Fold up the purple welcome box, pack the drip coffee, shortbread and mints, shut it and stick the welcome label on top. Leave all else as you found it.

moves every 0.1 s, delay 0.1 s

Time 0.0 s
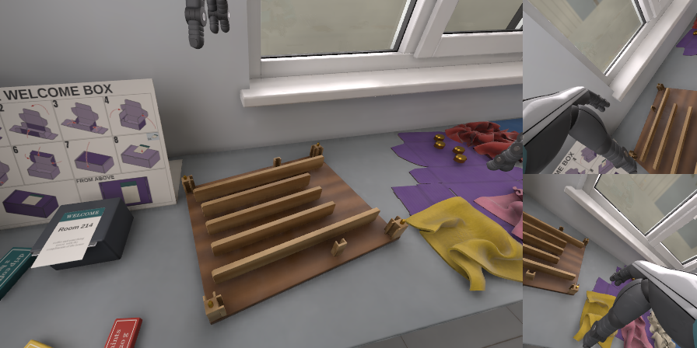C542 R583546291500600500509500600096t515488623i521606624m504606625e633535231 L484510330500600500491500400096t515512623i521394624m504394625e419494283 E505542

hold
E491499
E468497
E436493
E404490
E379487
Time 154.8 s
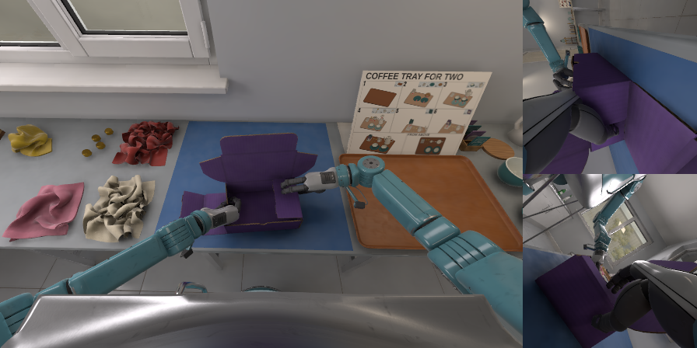C557 R524643328441579517420445478056t515511624i521583626m504582625e590597265 L473655323494562578400500492000t513460623i521448625m503448624e401600241 E500556

R495505501508506484500
R497504503510506485500
R499505505512506486500i500498500
R501506507513506487500
R503506508513506489500
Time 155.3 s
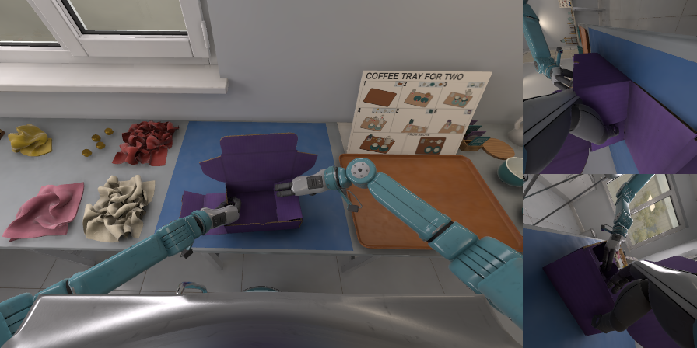C557 R523646329468588536405474480056t515511624i521584626m504582625e597595262 L473655323494562578400500492000t513460623i521448625m503448624e401600241 E500556

R504507506515506491500
R506509505517505494500i500497499
R508512505518504496500
R508513506517503498500
R505510504511502499500i500497500
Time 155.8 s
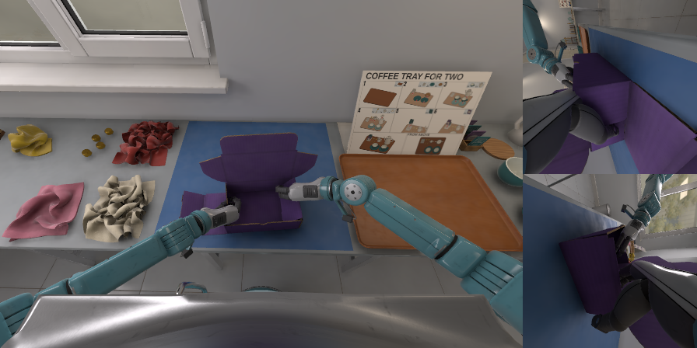C557 R526650333486575564401493486056t515511624i521582625m504582625e600597254 L473655323494562578400500492000t513460623i521448625m503448624e401600241 E500556

hold
R500502501501500499500
hold
hold
R500501501500500500500t500503500i500499500m500498500
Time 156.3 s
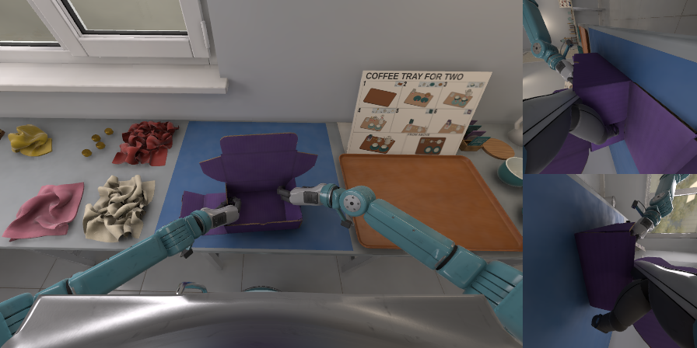C557 R527652334487570570401495486055t515511624i521582625m504582625e600597253 L473655323494562578400500492000t513460623i521448625m503448624e401600241 E500556

R500502501500500501500t500505500m500495500
Rt500505500i500500501
R501503500501499500500t500505500m500496500
R501503500501499500500t500504500m500496500
Rt500504500i500500499m500501500
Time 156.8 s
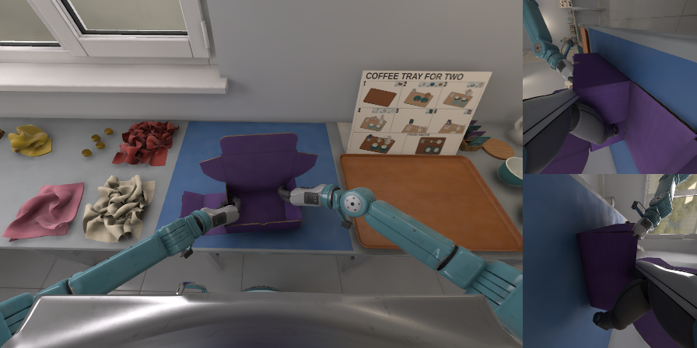C557 R527652334486569571401494486048t515517624i521583626m504577625e600597252 L473655323494562578400500492000t513460623i521448625m503448624e401600241 E500556

R500503501500500501500t500504500i500501499m500501500
Ri500501500
R500503500500499500500t500503500
Rt500503500
R501504500500499500500t500503500
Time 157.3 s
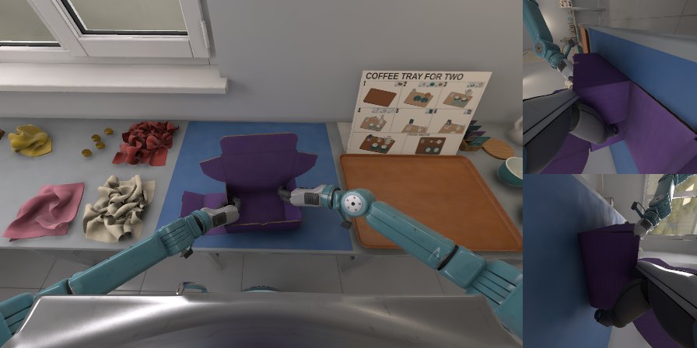C557 R527652334485569571401493485044t515522624i521585626m504578625e600597253 L473655323494562578400500492000t513460623i521448625m503448624e401600241 E500556

Rt500503500i500501500
R501505501500499500500t500503500
R501507500t500503500
R501509500t500503500
R501511500t500503500
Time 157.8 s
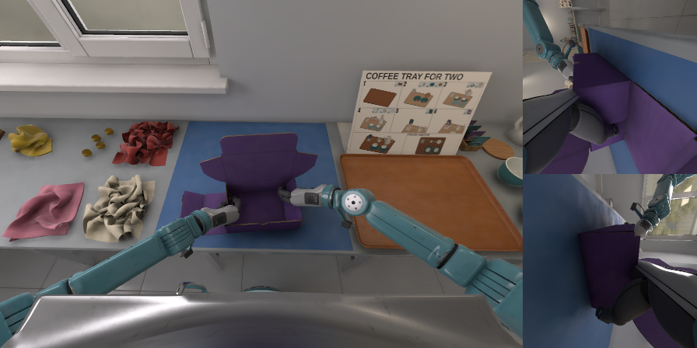C557 R527653334484570570401492485041t515526624i521586626m504578625e600596254 L473655323494562578400500492000t513460623i521448625m503448624e401600241 E500556

Rt500503500
hold
Rt499503500
hold
Rt500503500
R501510501503500499500
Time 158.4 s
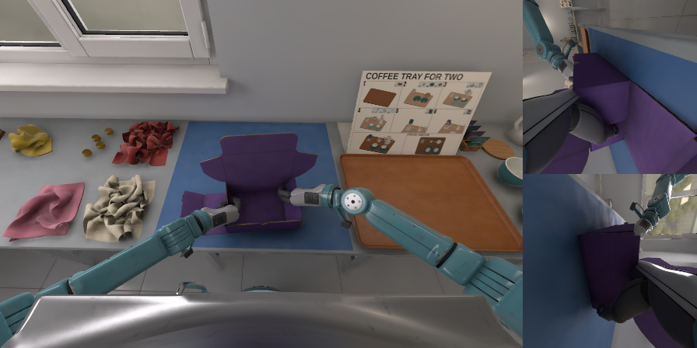C557 R527653334484571568401492485037t515531624i521586626m504579625e600596254 L473655324494562578400500492000t513460623i521448625m503448624e401600242 E500556

R501510500503501497500t500502500
R500510500504503495500t500502500
R498510500504504495500t500502500m500499500
R498511500504504495500t500503500m500499500e492508492
Rm500499500e495505494
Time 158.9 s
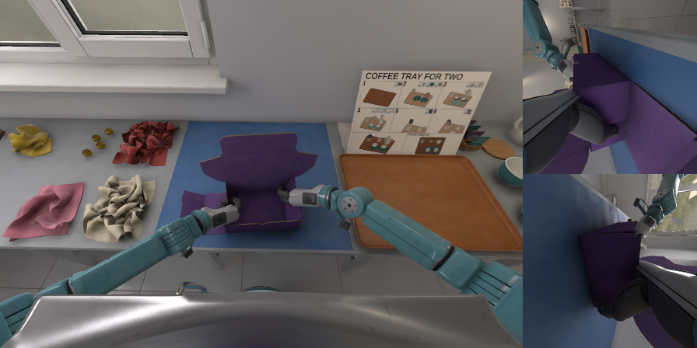C557 R527654334490571569401497489034t515534624i521586626m504579625e598598252 L473655324494562578400500492000t513460623i521448625m503448624e401600242 E500556

R501509500503501498500t500502500m500499500
Rt500502500m500499500
Rt500502500m500499500
Rt500503500m500499500
hold
R500509500t500506498i500495500m500497500
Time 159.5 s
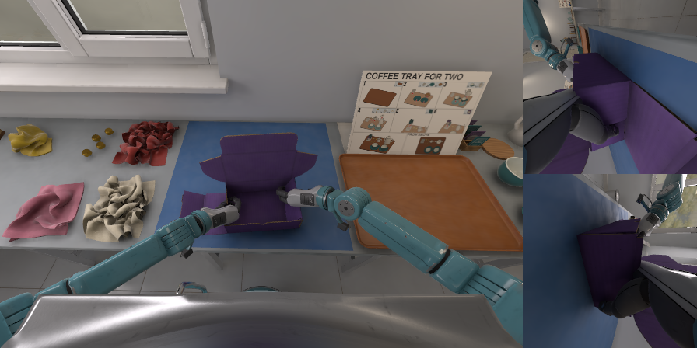C557 R527654334493571570400499491030t516537625i521586626m504579625e597599251 L473655323494562578400500492000t513460623i521448625m503448624e401600242 E500556

R499510500503502497500t502518492i500486499m500493499
R499510500503504495500t503529485i499478497m500488497
R498510500503505494500t504530484i499479497
R497510500503505495500t504530484i499481496m500489497
R498509499503503497500
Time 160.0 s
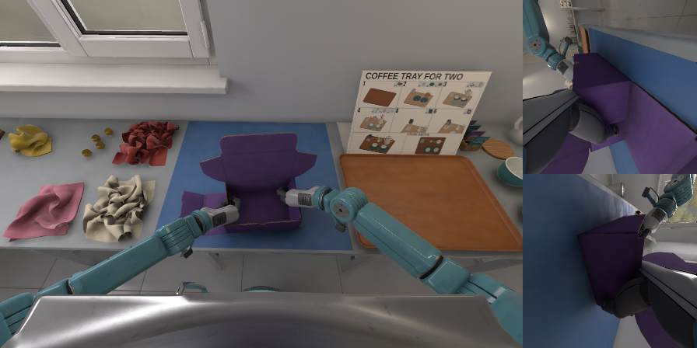C557 R528655334503571570400506498015t514542622i521573625m504571624e592603248 L473655324494562578400500492000t513460623i521448625m503448624e400600242 E500556

Rt505529485i500486497
hold
hold
hold
R497503499503494505500
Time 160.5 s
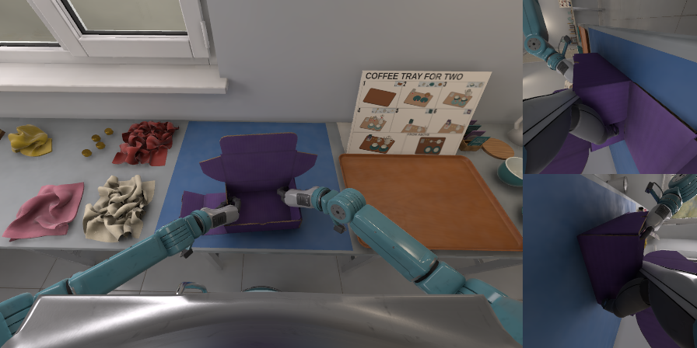C557 R528655334505571570400507499012t514544622i521572625m504570624e591604247 L473655323494562578400500492000t513460623i521448625m503448624e400600241 E500556

R498498499502489509500
R499497500502489510500i499489497
R500498500502490510500m501496499
R500500499t502531483i500491497
R500502499503495504500i500492498m500497499
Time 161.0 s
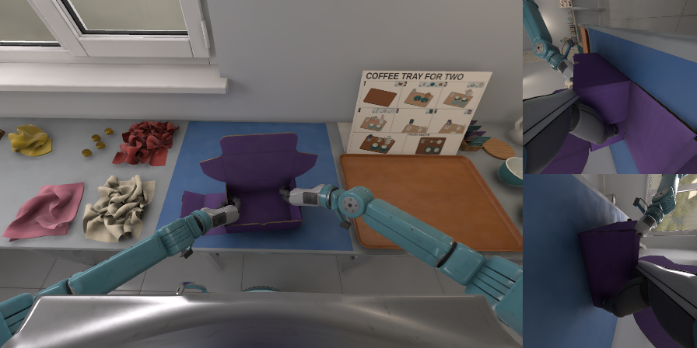C557 R528654334488571569401495488012t517541624i521569624m505568623e601595255 L474655323494562578400501492000t513460623i521448625m503448624e401600241 E500556

R499505498
R500509497
Rt501531483i499491498m500497499
R501510497
hold
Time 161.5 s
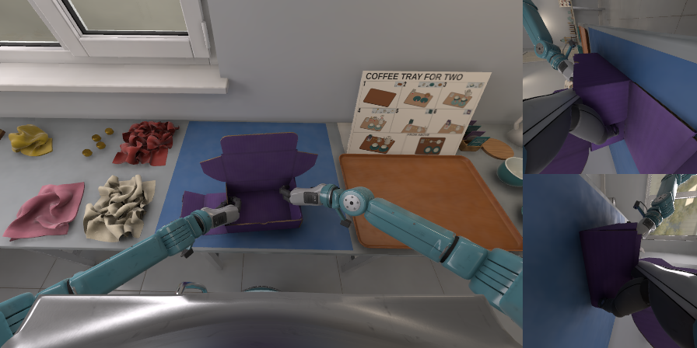C556 R528653335485569571401495484012t519540624i521567624m504566623e602594258 L474655324494562578400500492000t513460623i521448625m503448624e401601242 E500556

hold
R501511496499502500500
R500510496500504499500e498504494
R498509496502503498500e496506492
R496508497504500497500t503531484i500489497m500494499e497504495
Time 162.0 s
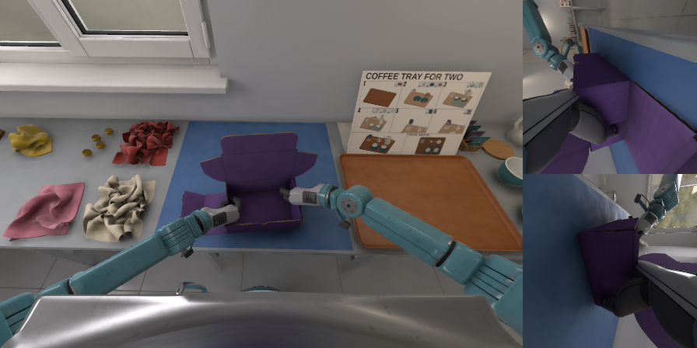C557 R529654335495572569400499494007t516545622i520567624m504567623e599597254 L474655324494562578400500492000t513460623i521448625m503448624e401600242 E500556

hold
R495507497504497501500t503529485
hold
hold
Rt504530483
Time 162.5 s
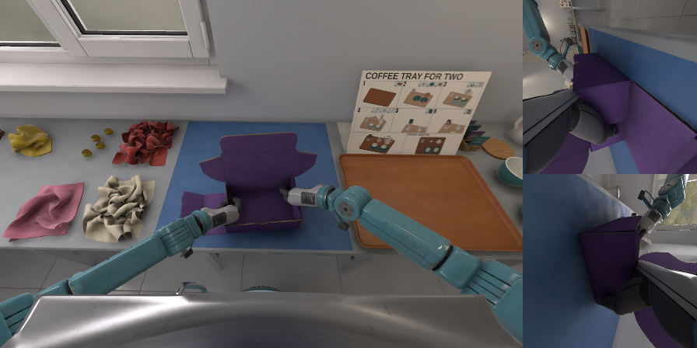C557 R528654334496571570400500494005t516545623i520565623m504565623e599597253 L473655323494562578400500492000t513460623i521448625m503448624e400600241 E500556

hold
hold
R494509497503499499500
R494510497503502497500
R493510497504503496500
R493510498503503495500
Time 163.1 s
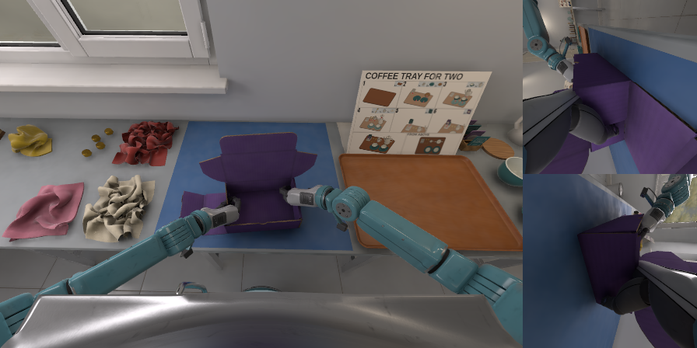C557 R528654334501571571400504497004t515546623i520564623m504565623e595600250 L473655323494562578400500492000t513460623i521448625m503448624e400600241 E500556

R494510498
R495509498502500499500
hold
hold
R495505498501497502500t503523489i501494498
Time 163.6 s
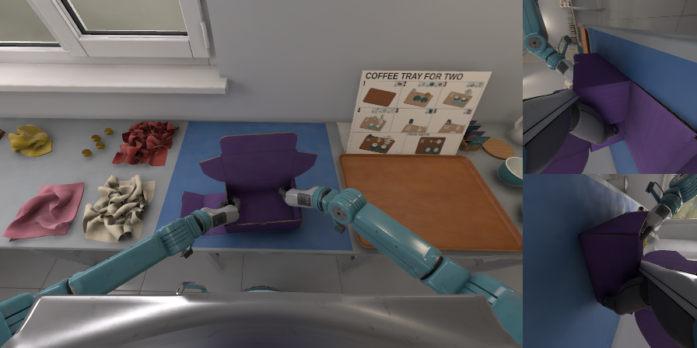C557 R528654334505570571400507499004t515546623i520564623m504565623e594602249 L473655323494562578400500492000t513460623i521448625m503448624e400600241 E500556

R496502498501495504500t501508497i500498500m500499500
R497499498501492507500t500499500i500501500m500501500
R498497498501490509500i499502500m500502500
R499498499501491509500t500502499i500502500m500503500
R502500500501493507500t499503498i500502500m500503500
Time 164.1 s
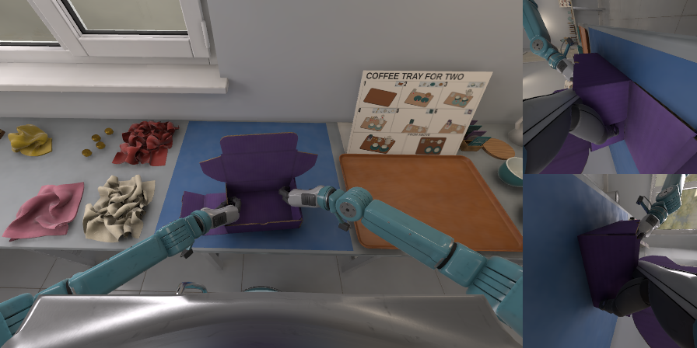C557 R527653333490570571401497489013t515538625i520567624m504566623e601596254 L473655323494562578400500492000t513460623i521448625m503448624e401600241 E500556

R503505501t499498498i500505500m500506500
R503510501t499484498i501514501m500512501
R503511500t499480498i501516501m500512502
R503511499501498499500i502515501m500507502
R502512499501499499500t500493501i502509500m500501501
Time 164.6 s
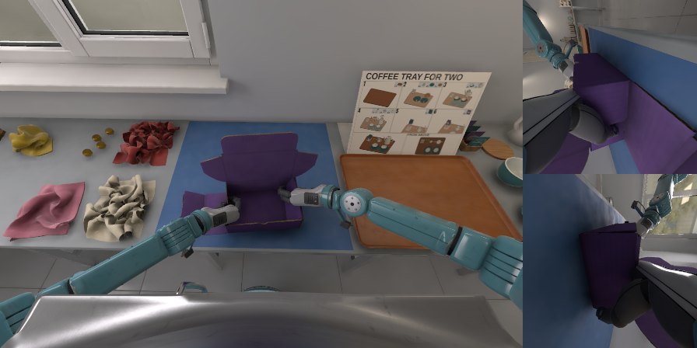C556 R528654335484569570401493485048t515520623i521586625m504580625e605590262 L474655324494562578400500492000t513460623i521448625m503448625e401601242 E500556

R502512498500501499500
R501502503500500500500t501496501i501505500m501504500 L501501503500500500500
Ri499500500m501505500
Rt500496500i499497500m501505500
R497501497i499494500
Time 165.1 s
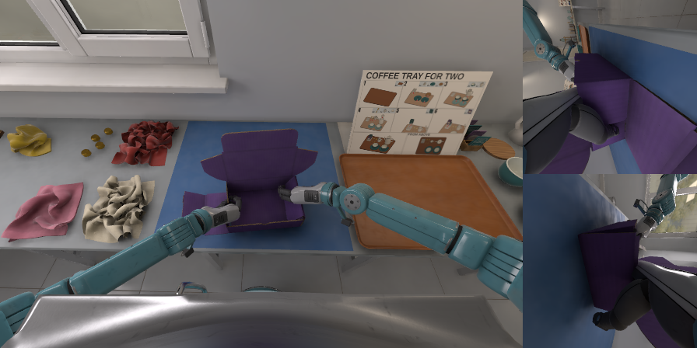C557 R528653335486571569401495485058t515514624i521591625m504585625e604590261 L474654324494562578400500492000t514460623i521448625m503448625e401600241 E500556

Ri500494500m500499500 L498504499
Ri500495501m500497500 L499504499499500500500
Rt500501500i500497501m500499500
R499501495502499501500t500504500i500499500m500494500 L498507499
R500501493502499502500i500501500 L498511499
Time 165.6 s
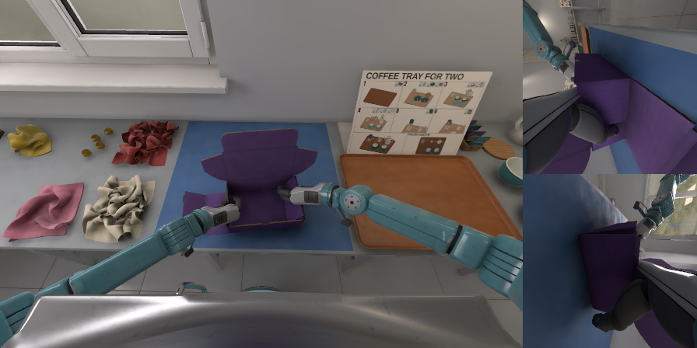C557 R528653335485570570401494484055t515514624i521586626m504583625e605589261 L474654324494562578400501492000t514460623i521448625m503448625e401600241 E500556

R500501493502500502500t500504500 L498512499
R500502494502500501500t500503500m500495500
R499506496t500501500i500498500m500499500
R499511497501499500500t501510499i500491500m500496499
R500512498t502522495i500483499m500493498
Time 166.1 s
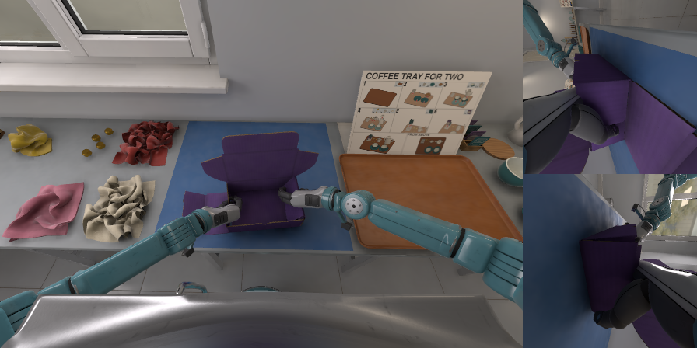C557 R527654333483568571402492484049t515518624i521586626m504578625e605589260 L474655324494563578400501492000t514460623i521448625m503448625e401601242 E500556

R501512498t503531490i499478497m500489497
R501512498t502522492i499483497m500492498
R501511497504500498500t498484503i500500501m500503502
R501502503500500500500i501502501m500503502 L501501503500500500500
R501502503501499501500t495481504i501503502m500503502e501499500
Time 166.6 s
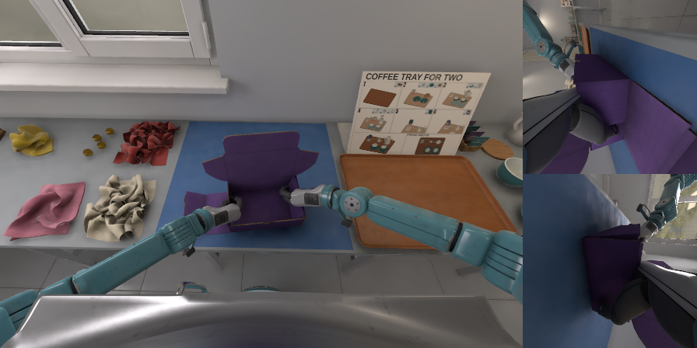C556 R529654336487570570401498484033t516525624i521573626m504572625e605589263 L475654324494564577400501491000t514460623i521448625m502448625e402601244 E500556

Rt498495501i501499500
Rt500502500
R495501495504498502500t501505499
Ri500498500
R496501496
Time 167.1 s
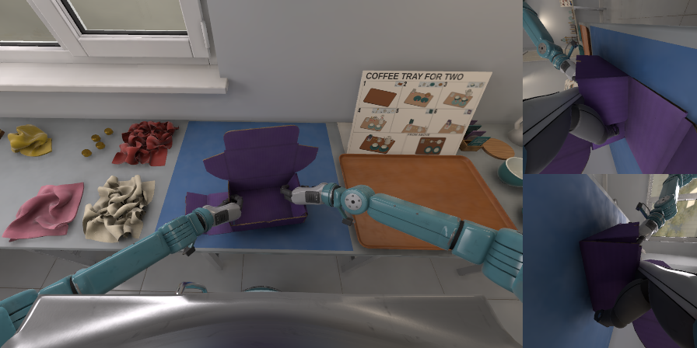C557 R528654335485569571402496483036t515521624i522573626m504572625e605587263 L475654324494563578400501492000t514460623i521448625m502448625e401601242 E500556

hold
hold
hold
Ri499499499
R499502498
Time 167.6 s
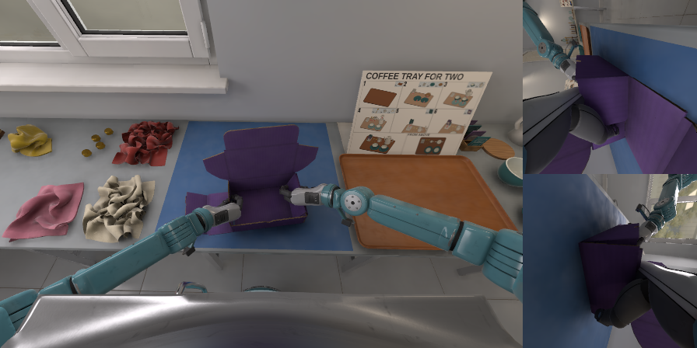C557 R528654335484568572402496482035t515522624i521572626m504572625e605588263 L475654324494563578400501492000t514460623i521448625m502448625e401601242 E500556

hold
hold
R500501499501499500500t500501500i501500500m500498500 L498505499
R501500501501498501500t500504500m500495500 Lt505470484m502511494
R501499502501498501500i500501500 L498506499
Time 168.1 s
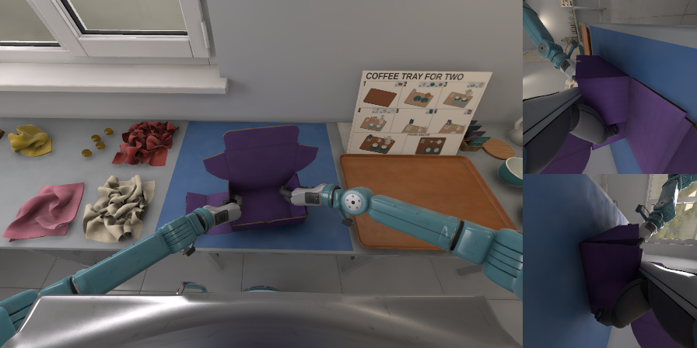C557 R528654335483568572402495481033t515523624i521573625m504570625e605587264 L475654324494562578400501492000t514460623i521448625m502448625e402601242 E500556

R502498502500498501500t500504500m500495500
R502498502501498501500t500503500m500495500 L497506499
R501499502501498502500t500503500m500500499 L497507499
Rt500503500m500500499 L498507499499499501500
R500500501500499501500t500503500i500501500 L498507499499498501500
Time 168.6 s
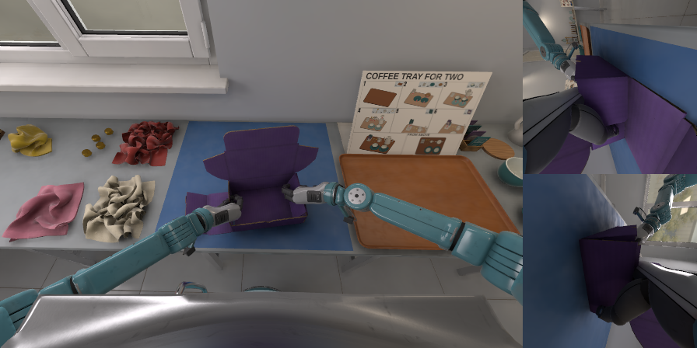C557 R528653336480567571403493479028t516528624i521573625m504568626e605588263 L475654324494563578400501492000t513460623i521448625m502448625e402601242 E500556

R501501501t499503500 L498507499500497501500
R501501501500499501500t499503500m499500500 L498507499500496501500
L498507499
R500502500t500498500 L498507499500498501500
R500502498501501500500t501510497i500492499m501495499 L497507500500500501500
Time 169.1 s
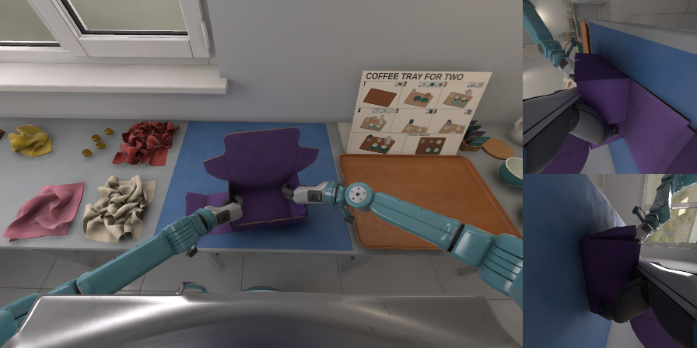C557 R529653336479567571403492478026t515531624i521575625m504569625e604589262 L475654324491563577401500488000t513460623i521448625m502448625e404602241 E500556

R500503495500503500500t503523491i500484496m501491497 L496506501500502500500
R499504492500505500500t504532486i500478494m501488496e504499497 L494506503500504500500
R496503488500505501500t504528487i500485495e503503491 L493507505500506501500
R493502483501504501500t505528487i499491498m500493498e499511480 L492507506501507501500
R492502482501505501500t505528487m500494499e497515475 L490507506500507501500
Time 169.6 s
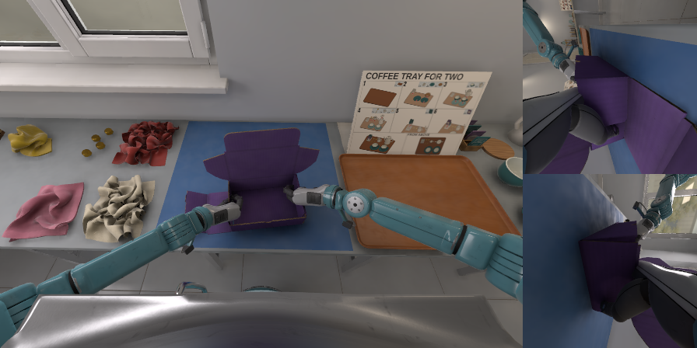C557 R529654334487568572401493489005t514538622i521558622m504559623e605590259 L474654325498563577400500497000t514460623i521448625m502448624e399598246 E500556

Rt505529486i499494498 L491507505
R494502492502499502500t506530486i500492498m500493498
Rt506531485i500492497m500492497 L496507503501500500500
hold
R495502496i500492497
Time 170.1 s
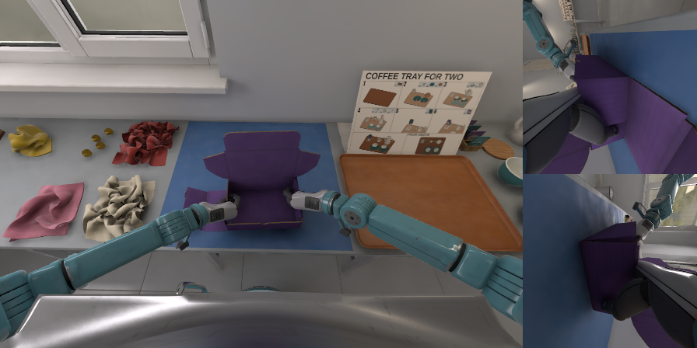C557 R529653332490568572400493494004t514539623i520558622m504558624e604593254 L473654326501563577400500501000t514460623i521448625m502448624e397596249 E500556

hold
Rt507531484 L496509502500499501500
L497510501500497500500
L498512499500496500500
L497514498500496501500
hold
